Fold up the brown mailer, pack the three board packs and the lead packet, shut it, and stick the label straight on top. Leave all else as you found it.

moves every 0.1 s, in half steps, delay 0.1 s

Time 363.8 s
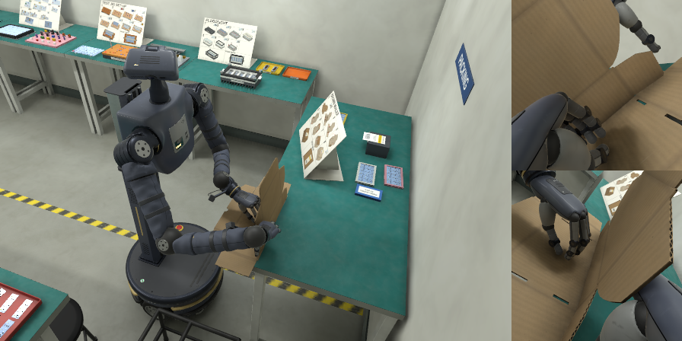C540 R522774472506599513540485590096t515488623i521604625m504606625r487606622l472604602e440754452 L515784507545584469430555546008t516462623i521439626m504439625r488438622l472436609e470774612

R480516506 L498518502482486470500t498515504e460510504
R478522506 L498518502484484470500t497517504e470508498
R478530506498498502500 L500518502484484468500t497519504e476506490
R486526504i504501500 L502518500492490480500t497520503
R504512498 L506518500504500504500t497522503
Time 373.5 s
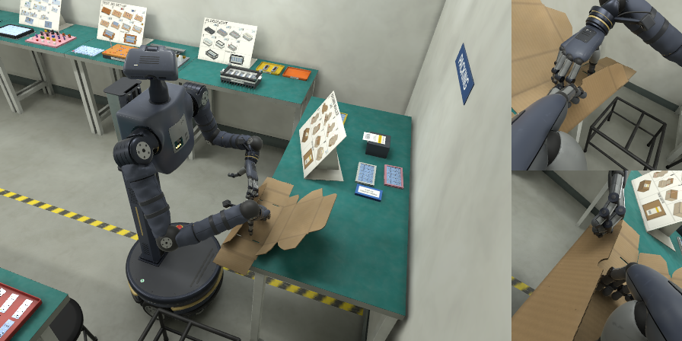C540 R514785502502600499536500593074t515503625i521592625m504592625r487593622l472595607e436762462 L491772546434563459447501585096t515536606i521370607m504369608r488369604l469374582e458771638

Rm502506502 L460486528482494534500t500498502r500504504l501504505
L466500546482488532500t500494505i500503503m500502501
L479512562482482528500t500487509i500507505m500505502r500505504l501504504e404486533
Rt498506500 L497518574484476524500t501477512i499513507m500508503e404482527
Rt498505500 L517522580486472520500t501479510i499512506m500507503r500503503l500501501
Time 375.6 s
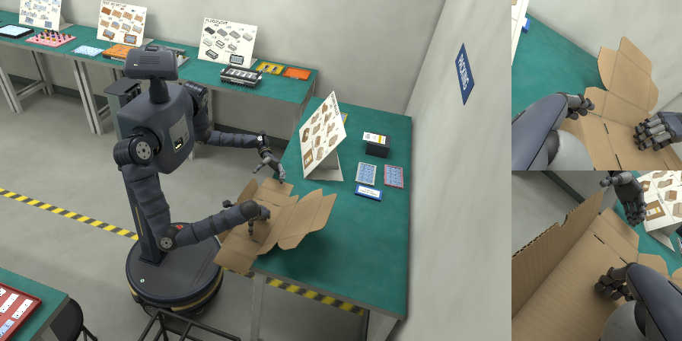C540 R514785502502600500536499593075t515502624i521592625m504592625r487593622l472595607e436762462 L528774568466522409406500535096t515517620i521389621m504389622r488388618l472391599e445772638

Rt498502500 L502506498
hold
Rm501510500
hold
hold
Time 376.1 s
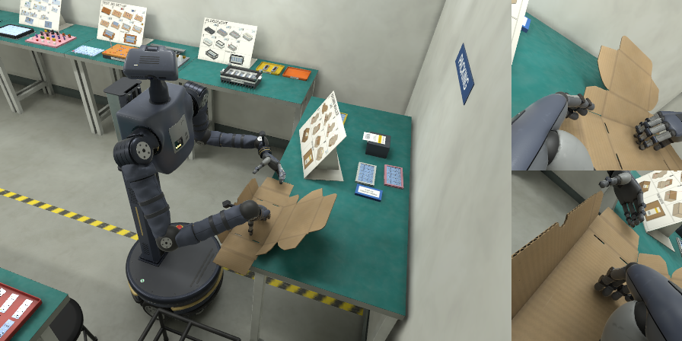C540 R514785502502600500536499593075t515502624i521592625m504593625r487593622l472595607e436762462 L528775568466522409406500535096t515517620i521389621m504388622r488388618l472391599e445772638

Rm501509501 L536508480514502494500t500499500m500501500r500500501l500501500
Ri501501500m501508501 L570514463530502488500r500501501l500501501
Rt499501501 L584516457536504486500t500494502i500503501m500501500e594492487
Rm501506502 L582518459536504486500t500499501i500502501m500502501r500502501l500501501
L582516459536502486500t500495501i500503501m500501500
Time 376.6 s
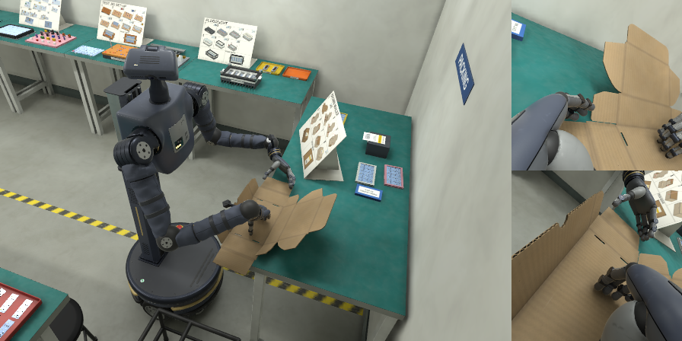C540 R514785502502600500535500594077t515502625i521592625m505594625r487593622l472595607e436762462 L544779560466546418407500538096t515514622i521391622m504390623r488389620l472392600e464770636

L574516457534502486500t500487503i500507502m500503501
Rm500506501 L539512450522502490500t500499500i500501500m500499500
Rm500506501 L501506450t500496501i500502500m500501500
Rt499502500 L474496462500500500500t500509498i500496499m500499501
L466488478494498504500
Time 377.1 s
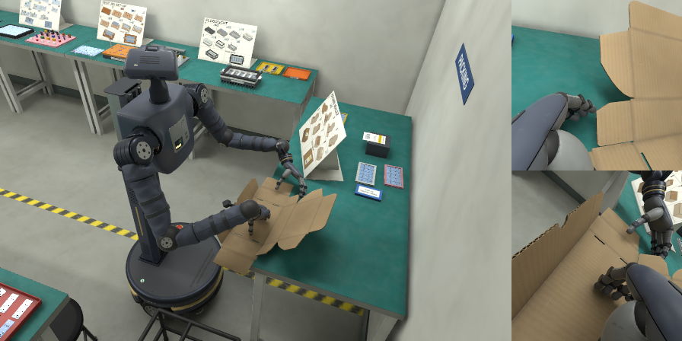C540 R514785502502600500535499594077t514501625i521593625m504594625r487593622l472595607e436762462 L550781549469561427408500540096t515509623i521394623m504391623r488390620l472392600e474769630

Rm500505501 L460478494490498506500i500497499
L456474506490500506500
L450480501i501501501
L446488491
L450492475508502496500
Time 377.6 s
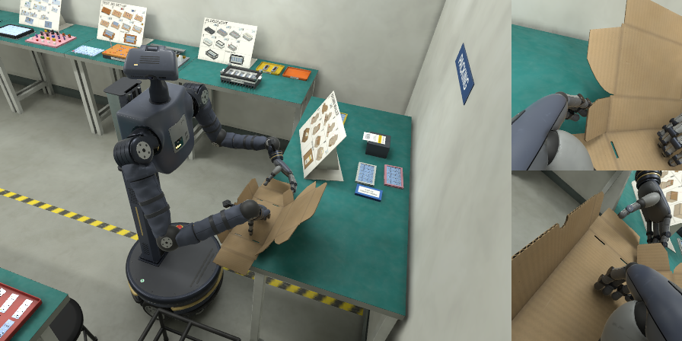C540 R514785503502600500535499594077t515501624i521593625m504593625r487593622l472595607e436762462 L537774548468556423408500538096t515516621i521389622m504390624r488390620l472392600e464771634

Rt500502500m500505502 L458494464518502492500i501503502
Rm500504502 L472496464526502488500i501504502
L484498466532502486500
L490502466536500486500i500504501
L492506464536500486500
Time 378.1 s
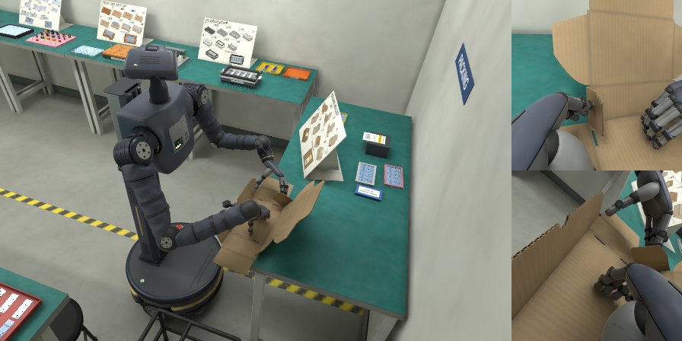C540 R514785503502600501535499594077t515501624i521593625m504593625r487593622l472595607e436762462 L529774540475576440408500539096t515516621i521392623m504390624r488390620l472392600e468771630

L492512462534500486500
Rt500503500 L494520458534502486500
Rt500503501 L498530456532502486500
Rm500504501 L508534464528500488500i500500499
L522512514518500494500i500499499
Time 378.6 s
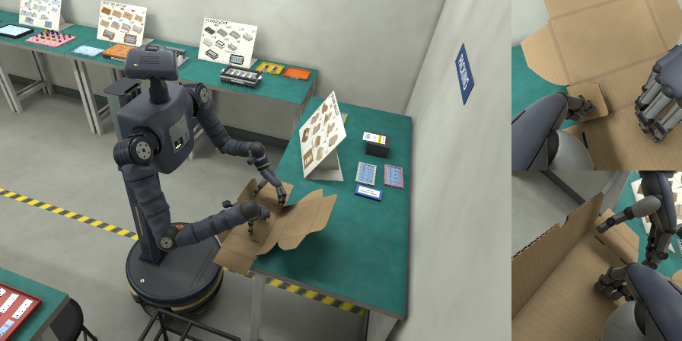C540 R514785503502600500535499594077t515501624i521593625m504593626r487593622l472595607e436762462 L528780531486593466408500539096t515516621i521394623m504390624r488390620l472392600e475771619

Rm500503501 L533482566506500498500
Rt501503500 L535456588i500498500
L529442576t500504498i500495498m500497497r500496498l500497498
L520452532504496502500
L510472492508492502500t500503498i500497498m500497498l500497498
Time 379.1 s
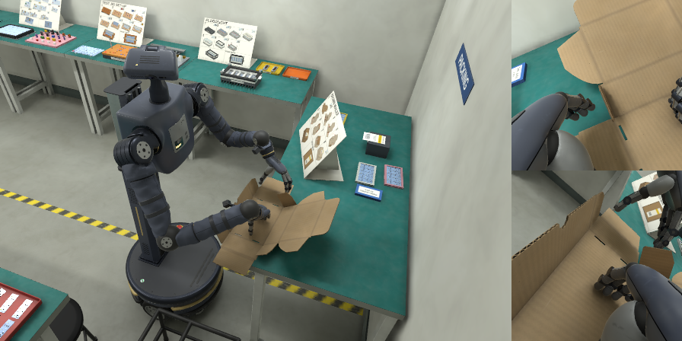C540 R514785503502600500535499594077t515500624i521593625m504593625r487593622l472595607e436762462 L535769548487594469407500538096t515518620i521389621m504388622r488387619l472390599e480766629

Rt501504501m500503502 L504486468510490500500t500505497i500495497m500494497r500495496l500495496
Rt501504501 L502490462510490500500t500503498m500496498r500496497l500496497
L502492462510488502500t502507496i500492495m500493495r500492495l500495495
Rm500502501 L502492462512488502500t499504497i500496497m500496497r500496497
L502492460512488500500t499509494i500492494m500492494r500492494l499493493
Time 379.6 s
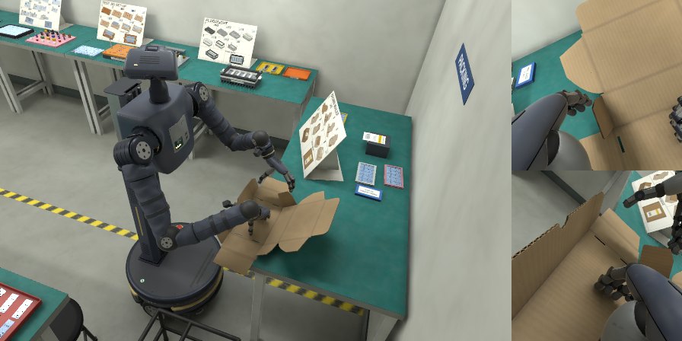C540 R514785503502600500535499594077t515501624i521593625m504593625r487593622l472595607e436762462 L535766539489597477404496528096t516525616i521380616m504380617r488379613l472386595e487765616

L502492462510490500500t499506496m500494495
L502494476506494500500t500505496
hold
Rt501504501
Rm500501502
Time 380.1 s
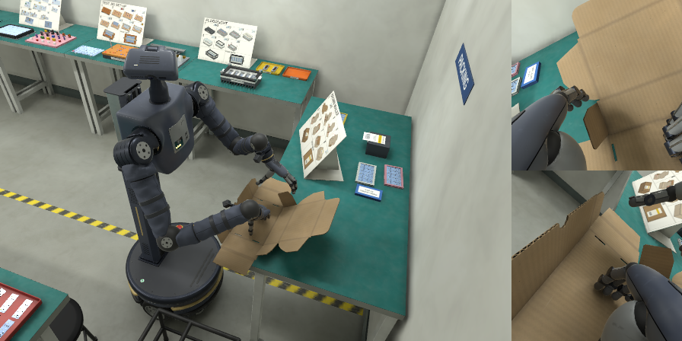C540 R514785503502600500535499594077t515501624i521593625m504593625r487593622l472595607e437762462 L535764534491598481403495522096t515532611i521375611m504374612r488374609l471379589e490764609

Rt501505501 L504508496t500501499i500499499m500499499r500499499l499498498
L508528486
Rt501502500i499499500m500501501 L508546480
Rt501505500i499497500m500498500 L488532492
Rt501510501i500494501m500497500 L470506504
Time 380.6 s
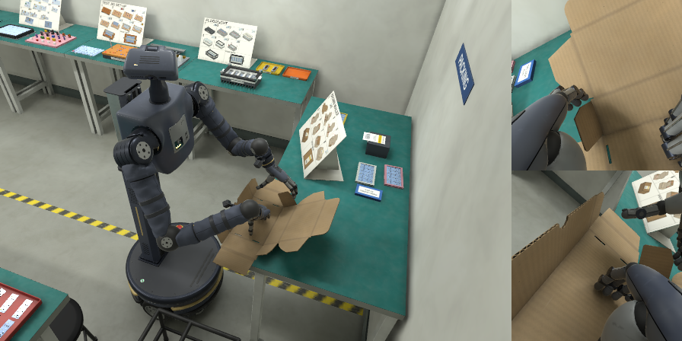C540 R514785503502600500535499594077t515500624i521591625m504593625r487593622l472595607e437762462 L534770532491598481403495523096t515533610i521374610m504372610r487373608l470378587e488766609

Rt501511501 L476500506
Rt500509501i500497501 L492502502m500503502
Rt501507500
hold
Rt501508500 L498504498m500504502
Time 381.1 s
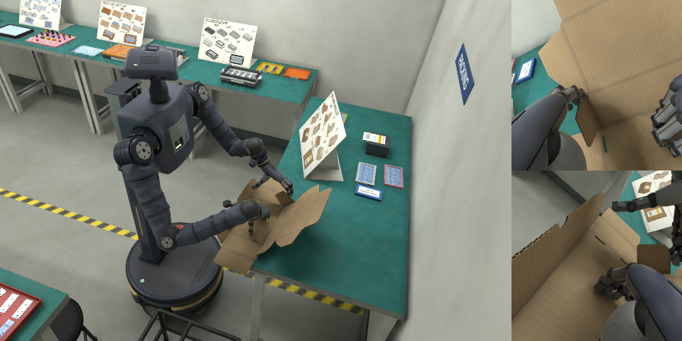C540 R514785503502600500535499594077t515500624i521591626m504593625r487593622l472595607e437762462 L531769533491598481403496522096t515534609i521374610m504371610r487373608l470378587e486767610

Rt501507501i500498500m500498500 L478502500500500504500
Rt501505501 L456502504502500506500m499505503
Rt500504501i500499500 L442512507502500508500
Rm500499501 L440522509502500508500
Rt501503501i501500500 L462518506502500506500
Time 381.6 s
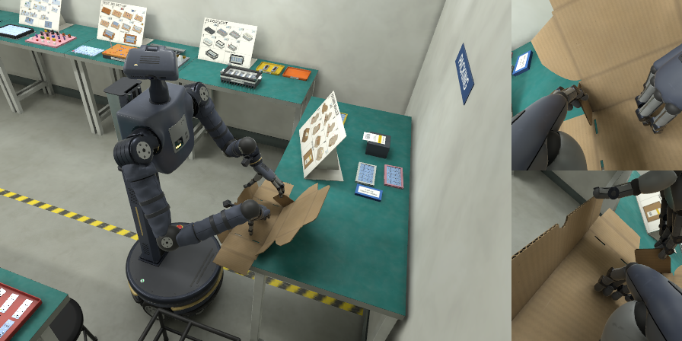C540 R514785503501600500535499594077t514500624i520591625m504592625r487593622l472595607e437762462 L518771535487597481403491522096t515534609i522374610m503375613r487373608l470378587e480770612

Lm501500500
Rt501502500 L504502498m501498499
Rt501503500
Rt500504500 Lm500498499
hold
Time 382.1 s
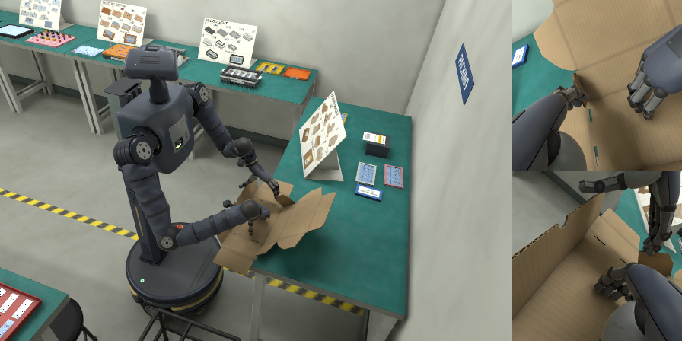C540 R514785503502600500535499594077t515500624i521591625m504592625r487593622l472595607e437762462 L517772536486597482403490522096t515533610i521374610m504374612r487373608l470378587e479770612

Rt500503500 L504496498
L510468502
L522442502
L548452496500500498500
L570480489498500494500
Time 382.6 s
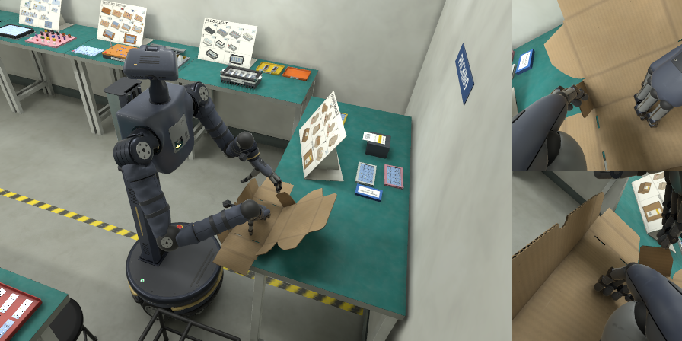C540 R514785503502600500535499594077t515500624i521591625m504593625r487593622l472595607e437762462 L522763536487597482403491522096t515533610i521374610m504373612r487373608l470378587e486767608

L576508477498500494500
L568524471498500496500
L542522478500500496500
L518510492
Rt500502501 L504504498
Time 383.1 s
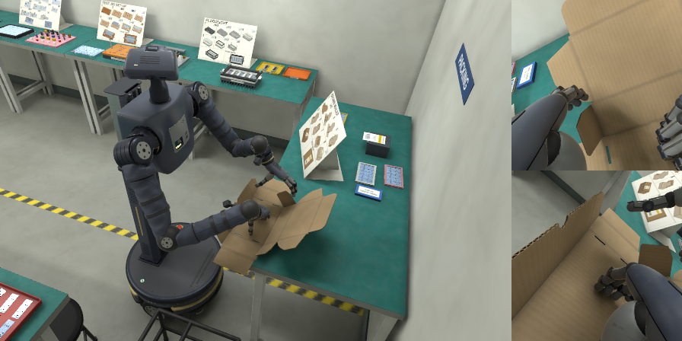C540 R514785503502600500535499594077t515500624i521591625m504593625r487593622l472595607e437762462 L535765531490598481403495523096t515533610i521374610m504373612r487373608l470378587e489765606

hold
hold
hold
L502516500
L500526502
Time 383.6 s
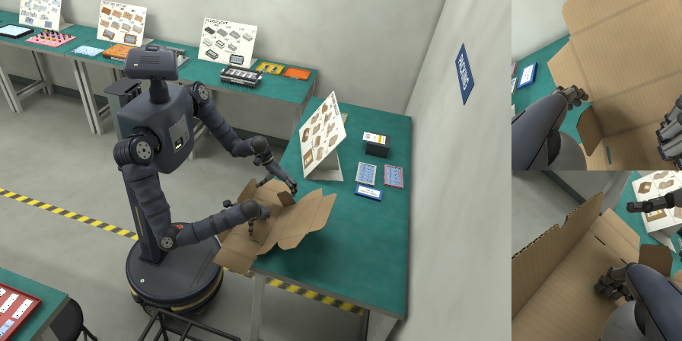C540 R514785503502600500535499594077t515500624i521591625m504592625r487593622l472595607e437762462 L535767532491598481403495522096t515533610i521374610m504373612r487373608l470378587e489765607

L490520506
L482506508
L488502506
L498502500
L502504498500500502500
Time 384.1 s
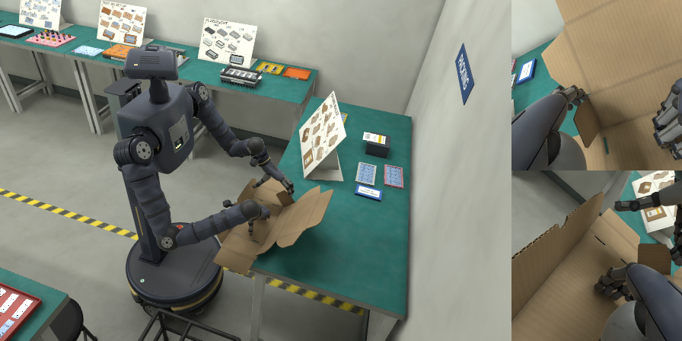C540 R514785503502600500535499594077t515500624i521591625m504592625r487593622l472595607e437762462 L532769533491598481403496522096t515533610i521374610m504372611r487373608l470378587e486767609

Ri500501500 Lm500502501
L500502498
L484500502
L464500506m500503501
L456504508502500504500e484508512
L456510506502500506500e484508510
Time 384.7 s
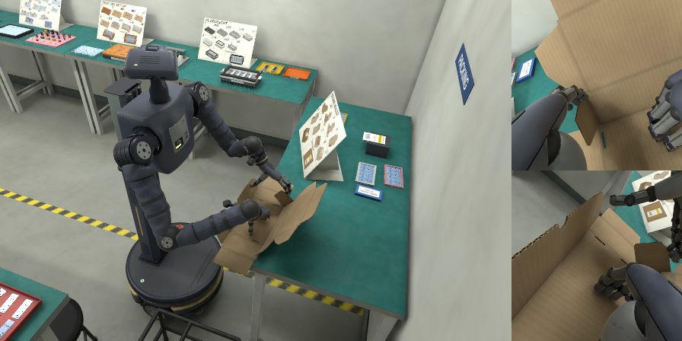C540 R514785503502600500535499594077t514500624i521591625m504592625r487593622l472595607e437762462 L526768534491598480403495522096t515534609i521374610m504372611r487373608l470378587e484768610

L462522504502500508500
L472530502502500510500m500505502
L486528500m499507504
L496524498504502510500
L504520498m497506506
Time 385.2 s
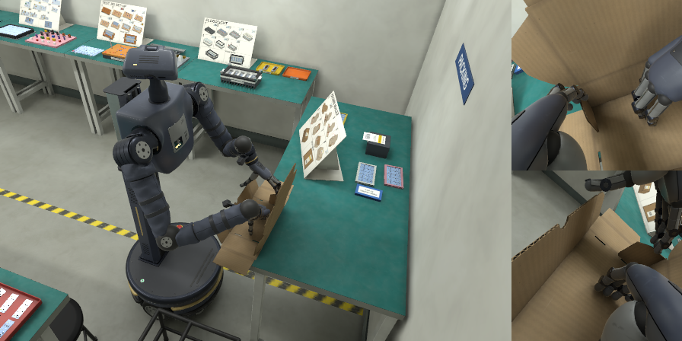C540 R514785503502600500535499594077t514500624i520591625m503592625r487593622l472595607e437762462 L518770536490598480403494522096t515534609i521374610m506372608r487373608l470378587e480770612

Lm496505505
Lm496503504
Lt500501498i500498498m495499502r500498498l500499498
L504522498m495498502
L502526498t500502498m495496501r500498498l500498497
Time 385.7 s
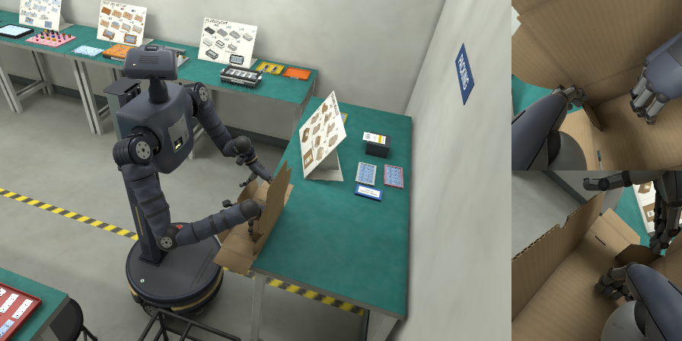C540 R514785503502600500535499594077t514500624i520591625m503593625r487593622l472595607e437762462 L517770536490598481403495523096t515535608i521372609m505376611r487371606l470378587e480770613

L502532498502498504500t500501499m495495500l499497497
L504538498500498498500
L506542500500500494500m495496501
L506544500500500492500t500497504i500504504m497502505r500504504l501504505
L506538498500500498500t500489509i500512510m499515512r500512510l502509510
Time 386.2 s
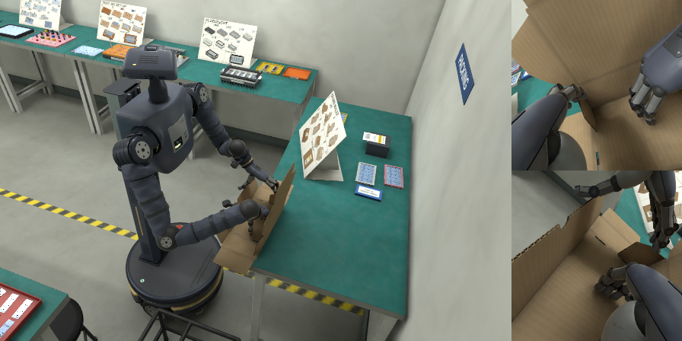C540 R514785503502600500535499594077t514500624i520591625m503592625r487593622l472595607e437762462 L517774536504597478403509522096t515535608i521372609m504363605r487371606l470377586e474771619

Lt500490508i500513510m500519513r500512510l502510510
Lt500499501i500514509m499520512r500513509l501511510
Lt500502497i500508505m497520512r500507504l500505504
Li499505503r500506503l500505503
Lm497517510
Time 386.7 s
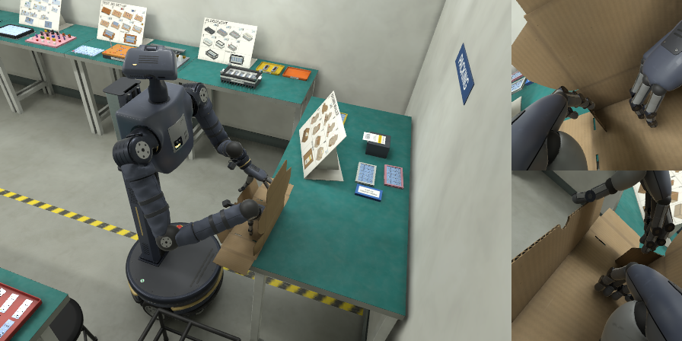C540 R514785503502600500535499594077t513500624i520592625m503593625r487593622l472595607e437762462 L517773535507597476403512522096t515535608i522389622m507373614r487388619l472390598e473772620

Lt500493505i499506502m497507502l500502501
hold
L510528498l500500501
L514524498
L514524498
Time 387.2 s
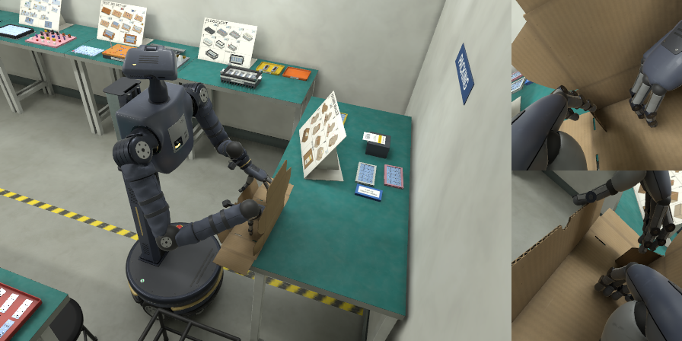C540 R514785503502600500535499594077t513500624i520592625m503593625r487593622l472595607e437762462 L517773535506597476403511522096t516531611i522393623m507374612r488389619l472392600e474772619

L514522498t499496502
L516520498504500510500
L518520498
L518520500
L516518500
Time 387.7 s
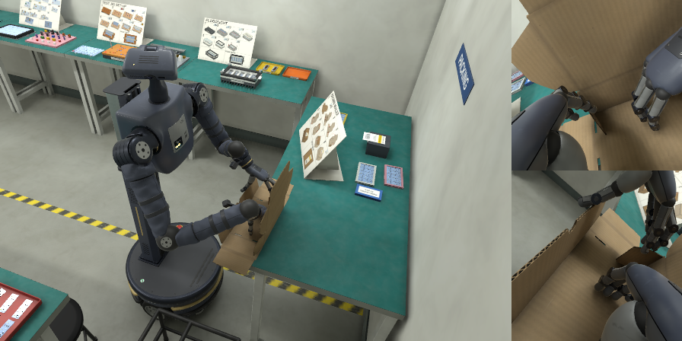C540 R514785503502600500535499594077t513500624i520592625m503593625r487593622l472595607e437762462 L519773535505597476403511522096t516530612i522395624m507375613r487389619l472392600e475771619

L516518500504500508500
L516518498
hold
hold
L508518500
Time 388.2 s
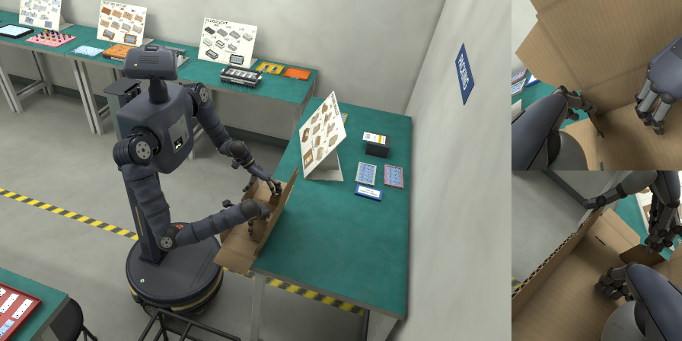C540 R514785503502600500535499594077t514500624i520592625m503593625r487593622l472595607e437762462 L520772535506597477403511522096t517529612i521395624m507373612r487389619l472392600e476771618

hold
hold
hold
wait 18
L504520496
L504520492
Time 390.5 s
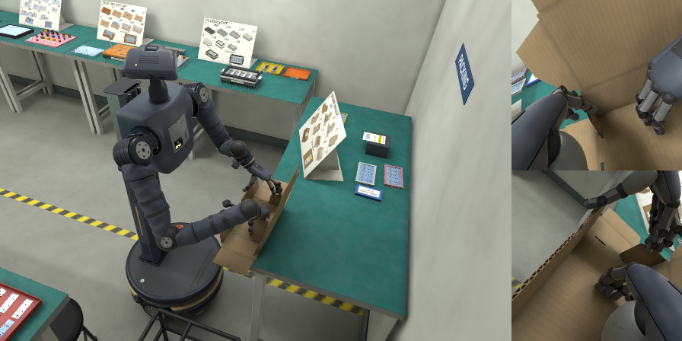C540 R514785503502600500535499594077t514500624i520592625m503593625r487593622l472595607e437762462 L521772535506597477403511522096t516529612i521395624m507373612r487389619l472392600e476771618

L504518494
L504518496
hold
hold
L504518494
hold
